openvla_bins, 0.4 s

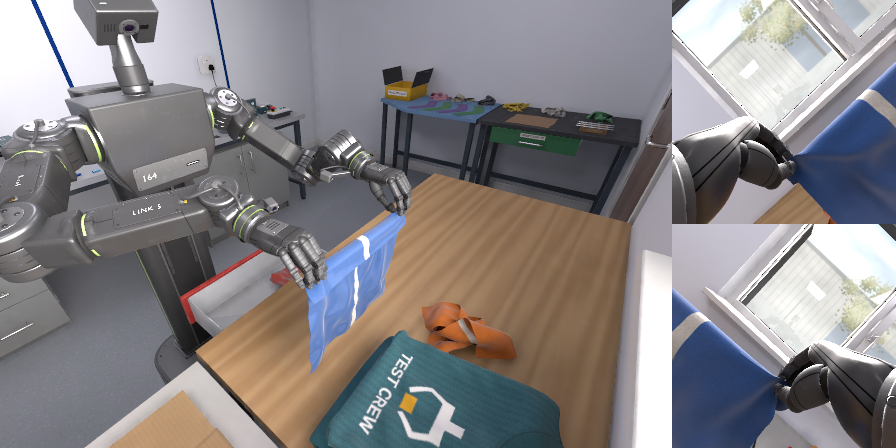R -33 83 506, 50 85 17, 67 -25 -70, 0, tips 14 38 101, 17 50 105, 4 47 104, -11 45 102, -23 46 92. L 129 -27 667, 42 90 9, -56 17 81, 0, tips 14 -36 102, 17 -49 105, 4 -48 105, -10 -43 102, -23 -45 92. Base. Camera 1412, -3 -84 -54

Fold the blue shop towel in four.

128 127 128 127 128 128 0 128 128 128 128 128 128 128 128 128 128 128 128 128 128 128 128 128 128 128 128 128 2 128 128 128 128 128 128 128 128 128 128 128 128 128 128 128 128 128 128
